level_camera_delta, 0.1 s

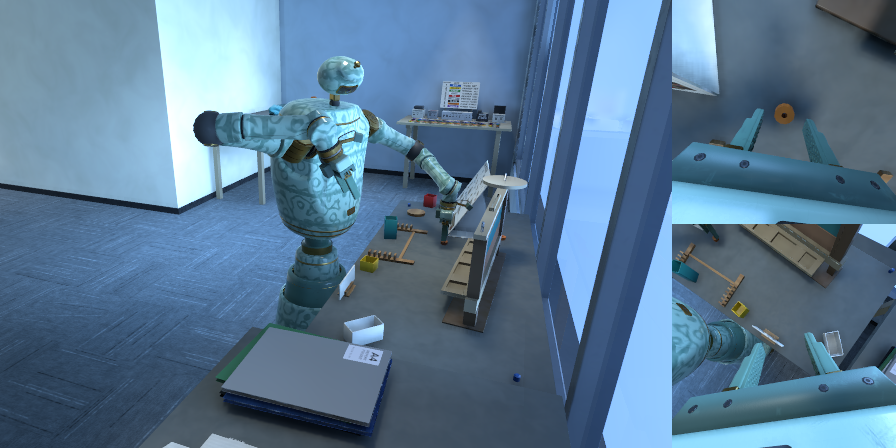R 47 362 1241, 42 88 22, 45 1 -89, 56. L 468 703 1770, 0 100 0, -32 0 -95, 55. Base. Camera 744, 1 35 94, 100 -2 0

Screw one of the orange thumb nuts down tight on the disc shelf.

R500500500 L500519500499500500500 B500500500
